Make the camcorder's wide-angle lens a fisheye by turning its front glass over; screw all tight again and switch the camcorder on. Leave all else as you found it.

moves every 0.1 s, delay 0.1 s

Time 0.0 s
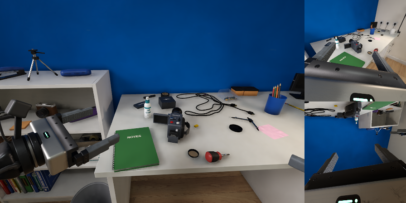C525 R574547305444507582419517444110e601588203 L471549325568507573571520433110e413601244 E493525

hold
R500498500 L500498500
R500494500e500494500 L500494500e500494500
R500489500e499488500 L500489500e500488499
R500484500e499483499 L500484500e500483498
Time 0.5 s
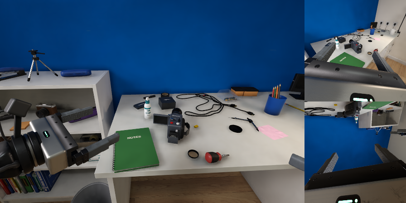C525 R574547305444507582419517444110e601588203 L471549325568507573571520433110e413602244 E493525

R500480500e500480500 L500480500e500480500
R500475500e503477502 L500475500e500478504
R500474500e504477502 L500474500e500478505
R500478500e502479501 L500477500e500479502
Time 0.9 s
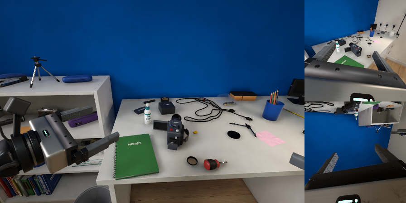C525 R574546305444507582419517444110e601588204 L471548325568507573571520433110e413602245 E493525

R500480500e500480500 L500480500e500480500
R500480500e500480500 L500480500e500480500
R500481500e499481500 L500481500e500480499
R500481500e499481500 L500481500e500480499
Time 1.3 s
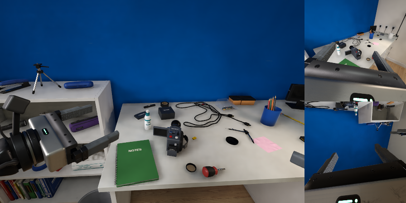C525 R574545305444507582419517444110e602588204 L471548325568507573571520433110e413601245 E493525

R500480500e500480500 L500480500e500480500
R500481500e500480499 L500481500e500480499
R500481500e499480499 L500481500e500480499
R500479500e500480500 L500479500e500479500
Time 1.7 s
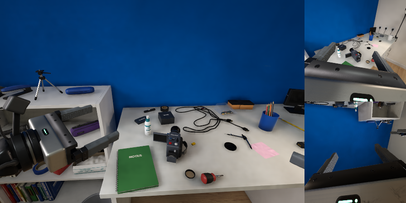C525 R574546305444507582419517444110e602588204 L471548325568507573571520433110e413601245 E493525

R500479500e500480500 L500479500e500479500
R500480500e500480500 L500480500e500480500
R500480500e500480500 L500481500e500480500
R500480500e500480500 L500481500e500480499
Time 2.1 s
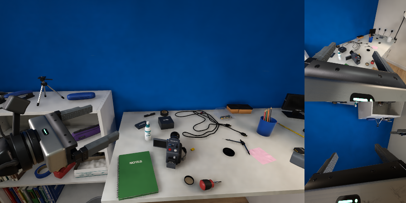C525 R574545305444507582419517444110e602588204 L471548325568507573571520433110e413601245 E493525

R500481500e499480500 L500480500e500480499
R500483500e497481499 L500482500e501481498
R500487500e495484497 L500487500e501483494
R500492500e496490498 L500493500e500490495
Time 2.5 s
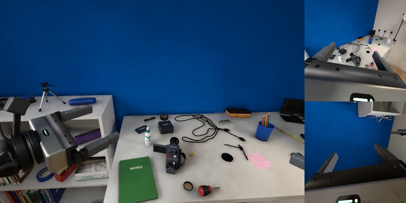C525 R574546305444507582419517444110e601588204 L471549325568507573571520433110e413601245 E493525

hold
hold
hold
hold
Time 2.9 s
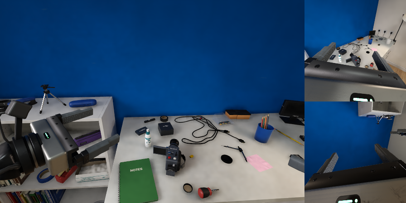C525 R574547305444507582419517444110e600588203 L471550325568507573571520433110e413601243 E493525

B501500498
R500500500 B503500491
B508500479
R501500500 L501499500 B513500467
L501500501 B517499456
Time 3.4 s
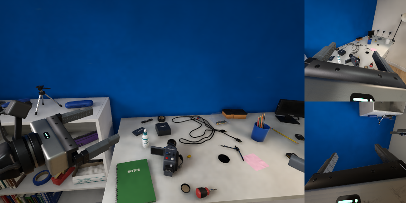C525 R574547305444507582419517444110e601588203 L471550325568507573571520433110e413601244 E493525

B520499446
L501500500 B523499437
R500500500 B525498431
B527498428
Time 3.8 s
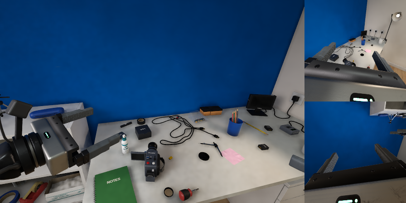C525 R575547305444507582419517444110e600588202 L471549325568507573571520433110e414601247 E493525

R501500500 B528498426
B528498425
L501500500 B527498427
B525498431
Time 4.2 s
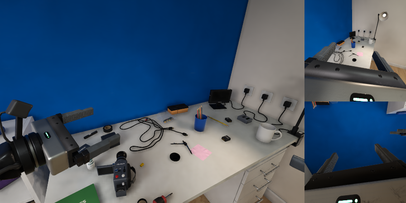C525 R575547305444507582419517444110e601588203 L471550325568507573571520433110e414601244 E493525

L500499500 B523499437
B520499445
B517499454
L499500499 B513499465
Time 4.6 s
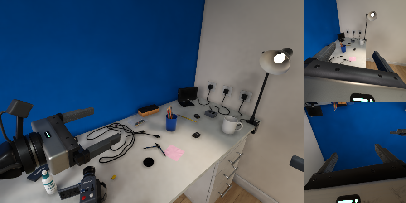C525 R575547305444507582419517444110e600588203 L472549325568507573571520433110e414601244 E493525

R499500500 B509500477
B504500489
L499500499 B504500503
R500500500 B509500519
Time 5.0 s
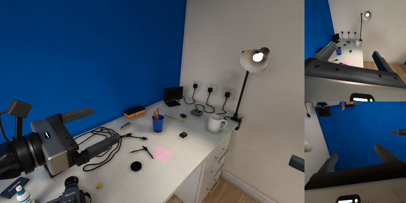C525 R574547305444507582419517444110e600588203 L471550325568507573571520433110e413601243 E493525

B518501534
L498501502 B527502548
R499500502 B533502558
B537502565
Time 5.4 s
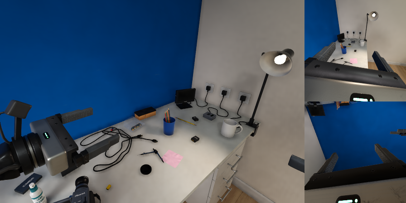C525 R574547305444507582419517444110e600588203 L471549325567507573571520433110e413601244 E493525

R499500500 B538502568
L499500500 B537502567
B533502560
B527501550
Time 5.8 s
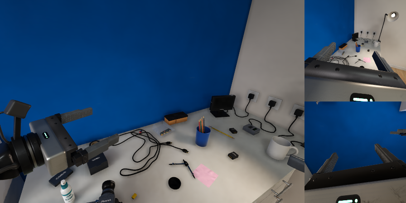C525 R574547305444507582419516443110e601588203 L471550325568507573571520433110e413601243 E493525

L501499499 B520501538
B512501523
hold
R502499498 L501500499
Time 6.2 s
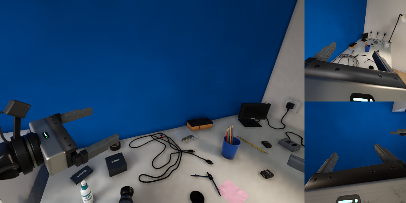C525 R574547305444507582419516443110e601588204 L471549325568507573571520433110e413601243 E493525

hold
L501500501
R499500501 L500500501
hold
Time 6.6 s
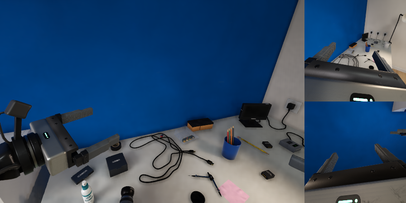C525 R574547305444507582419517443110e601588203 L471549325567507573571520433110e413601243 E493525

hold
hold
E505512
E515538
E526568
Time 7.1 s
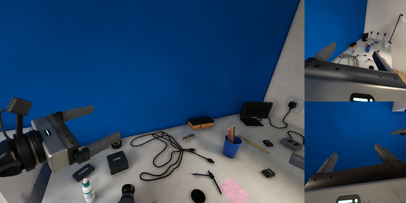C526 R575546305445507583419517444110e600587202 L472549326568507573570520432110e413600245 E494527

E533586
E532583
E523558
hold
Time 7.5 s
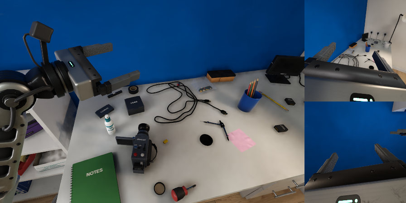C546 R585539297456507590412517456110e596579193 L485541332577507563561520423110e417593259 E501546

hold
hold
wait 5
R500500501
R499499502500500499500
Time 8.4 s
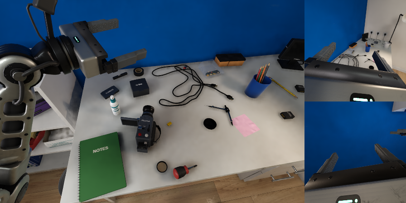C550 R587537296459507591411517458110e595578191 L488540333579507561559520422110e417591263 E503550

R499498504500500497500e504502507
R498498505500499496500e505504511
R498498506501499496500e506504512
R499497508501500495500e508504513
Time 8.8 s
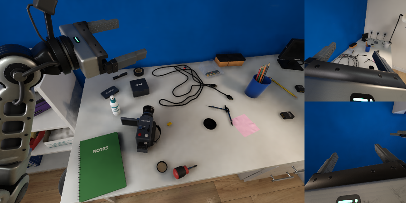C550 R586537298458508591412520458110e597579194 L488540333579507561559520422110e417591262 E503550

R499495509501500494500e510503516
R498494510501501494500e510502518
R498493511501501493500e511502520
R499491512502501493500e511501523
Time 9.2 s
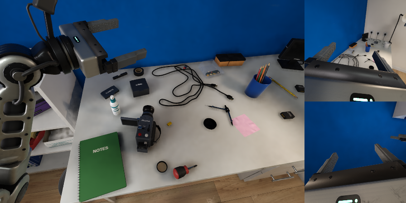C550 R585535301459510591414528458110e601580201 L488540333579507561559520422110e417591263 E503550

R498489515503502493500e511501524
R495488517505501493500e510501526
R491488519507499493500e508502526
R487489520509498495500e504503524
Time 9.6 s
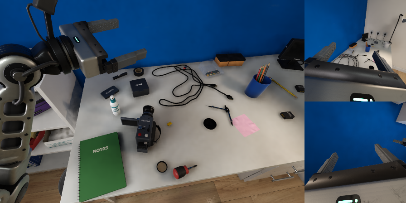C550 R584530308462510592417539461110e606580211 L488540333579507561559520422110e417591262 E503550

R483489519510497496500e501504523
R481487519511497497500e500504523
R482484520512498497500e499504525
R483479521514498497500e499504528
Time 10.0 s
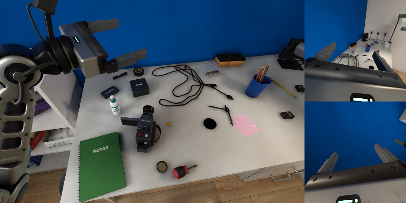C550 R577525317459499591421550465110e607582222 L488540333579507561559520422110e417591263 E503550

R484474522517499498500e498503531
R485468522519501499500e498501533
R484463521521502498500e497498535
R481461518522501497500e497495537
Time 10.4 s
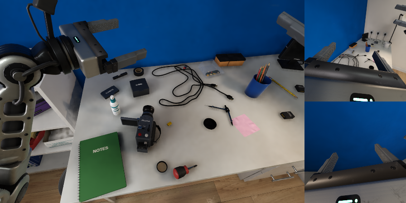C550 R570513327458478588423561478110e607582236 L488540333579507561559520422110e417591263 E503550

R476460514523501496500e497493537
R470459509524501495500e496490537
R465459503525500494500e496486537
R460461497525499492500e497483536
